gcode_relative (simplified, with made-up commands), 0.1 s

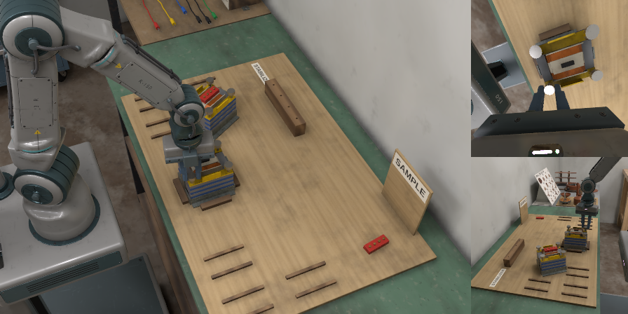R 366 -40 119, 0 -1 -100, 97 -23 0, 21. Base. Camera 143 -849 1138, 25 61 -76, 92 -39 -1

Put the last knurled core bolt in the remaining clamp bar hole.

G91 G1 X-0.4 Y-0.2 Z-0.2 A-0.1 B-0.3 C-13.0 S10.8
